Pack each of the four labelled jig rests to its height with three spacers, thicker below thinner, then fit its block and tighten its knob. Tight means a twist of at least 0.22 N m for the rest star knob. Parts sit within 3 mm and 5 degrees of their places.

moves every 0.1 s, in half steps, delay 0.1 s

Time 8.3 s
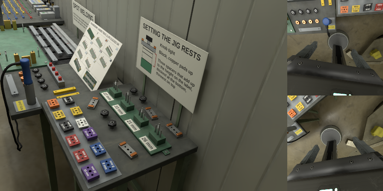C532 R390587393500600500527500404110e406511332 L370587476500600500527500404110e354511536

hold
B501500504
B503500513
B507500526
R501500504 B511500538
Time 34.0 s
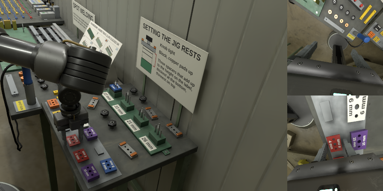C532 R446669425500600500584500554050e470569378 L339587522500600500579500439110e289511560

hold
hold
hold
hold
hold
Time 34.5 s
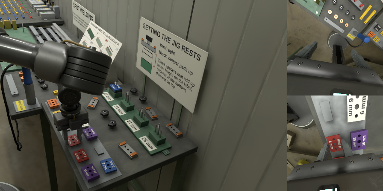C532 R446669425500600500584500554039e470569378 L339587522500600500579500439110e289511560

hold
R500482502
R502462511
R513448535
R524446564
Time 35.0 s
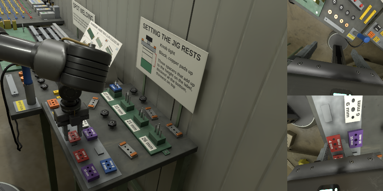C532 R448662428500600500584500554039e471566379 L339587522500600500579500439110e289511560

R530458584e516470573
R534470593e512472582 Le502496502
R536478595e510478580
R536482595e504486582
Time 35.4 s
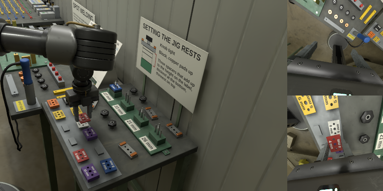C532 R456654450500600500584500554039e473560396 L339587522500600500579500439110e290510560

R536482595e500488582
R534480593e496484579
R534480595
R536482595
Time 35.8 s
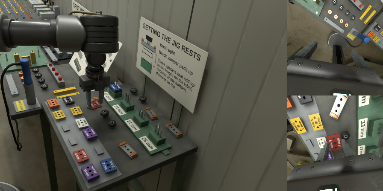C532 R463650469500600499584500554029e473557414 L339587522500600500579500439110e289511560

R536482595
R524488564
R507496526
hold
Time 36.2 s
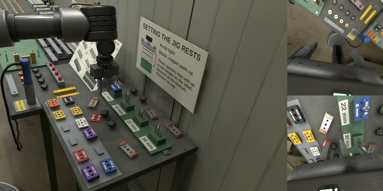C532 R468648483500600499584500554028e470556427 L339587522500600500579500439110e289511560

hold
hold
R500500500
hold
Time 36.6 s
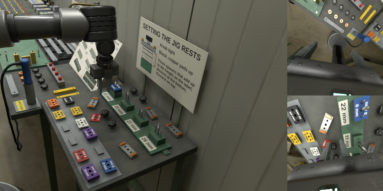C532 R468648482500600500584500554028e470556426 L339587522500600500579500439110e289511560

R497504495500490500500
R493514482500474500500
R490528467500454500500
R485540452500430500500
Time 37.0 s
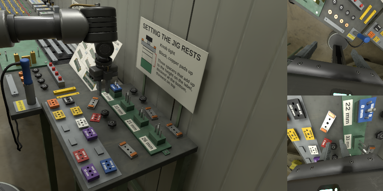C532 R466651479500600500572500570028e471557424 L338587522500600500579500439110e289511560

R481548445500414500538
R481552445500410500500e507514467
R483548454500426500500
R488536469500452502500
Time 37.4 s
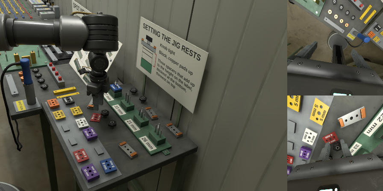C532 R462662467500600500517500598048e472561417 L339587522500600500579500439110e289511560

R495522485500476502500
R497510493
R498502498
hold
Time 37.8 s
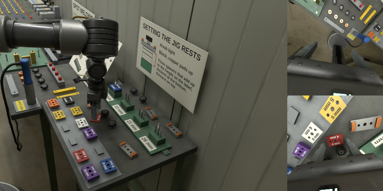C532 R462665465500600500507500600066e473563415 L339587522500600500579500439110e289511560

hold
R500516502500500498500
R500530502
R500530502
R500520500
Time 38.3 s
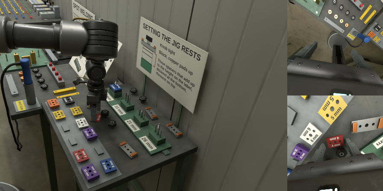C532 R461669466500600500507500600066e472566417 L339587522500600500579500439110e289511560

R500508498
hold
R500500500
R500500500502500500478
